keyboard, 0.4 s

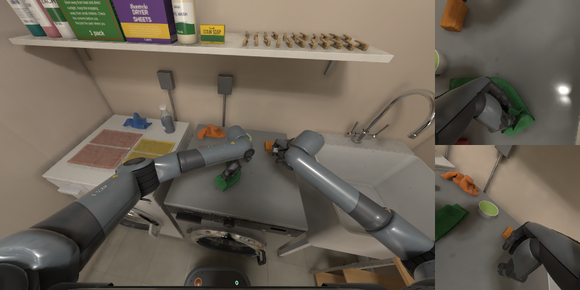R 274 519 428, -1 100 0, 8 0 100, 28, tips 17 24 124, 26 69 125, 6 69 125, -15 69 121. L 45 593 367, -51 74 -44, -56 -68 -48, 8, tips 17 -34 123, 24 -57 124, 6 -61 124, -14 -59 122. Base. Head 0 46. Camera 1477, 0 72 70, 100 0 0

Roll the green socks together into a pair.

R> x1 L> d4 r1 w4 i1 l1 z7 index 0 1 0 ring 0 -3 0
